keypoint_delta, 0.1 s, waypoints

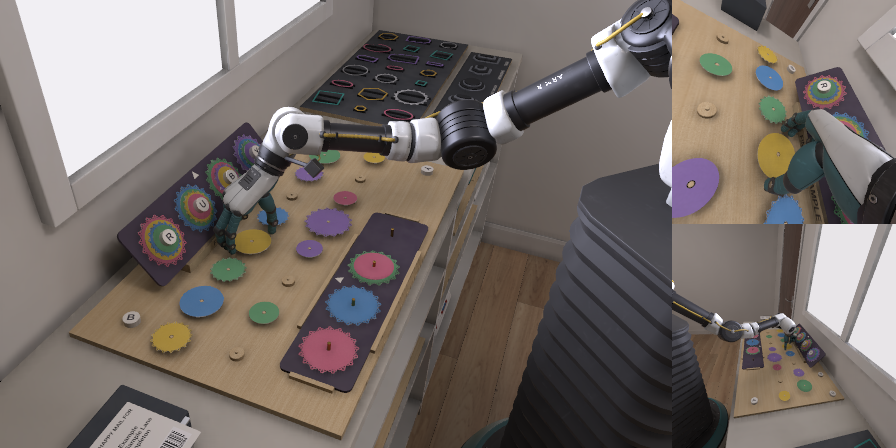R -147 723 896, -1 100 0, -79 -1 -61, 78, tips 15 0 124, 24 93 125, 6 93 126, -10 41 66, -22 39 60. Base. Camera 756, 1 61 79, 100 -2 0

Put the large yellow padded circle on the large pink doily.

R501500501502500502496498495t500500500m500500500r500500500l500500500 B500500500
